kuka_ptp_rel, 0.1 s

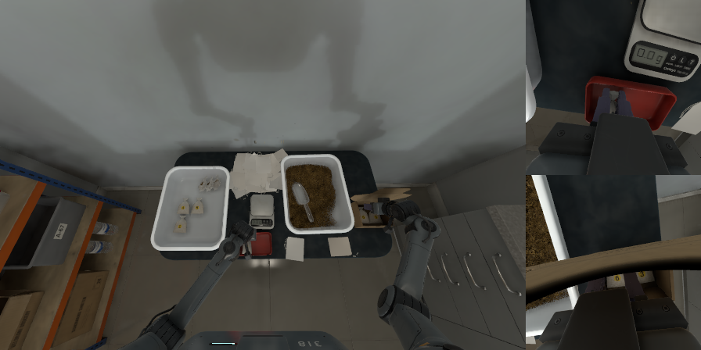R joints 2 19 35 72 -52 -58 16, 429 -533 108, 31 0 -95, 1 -100 0, 36. L joints -11 7 -33 92 0 -80 34, 292 77 49, -1 0 -100, 2 -100 0, 15. Torso joints 592. Base. Head 0 66. Camera 220 0 962, 41 0 -91, 0 -100 0

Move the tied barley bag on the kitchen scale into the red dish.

R: PTP_REL {A1 0.01, A2 0.02, A3 -0.11, A4 -0.12, A5 0.18, A6 0.11, A7 -0.09}
L: PTP_REL {A1 0.78, A2 0.16, A3 -0.05, A4 -1.85, A5 -2.24, A6 1.29, A7 2.25}
L: GRIP(9.7)
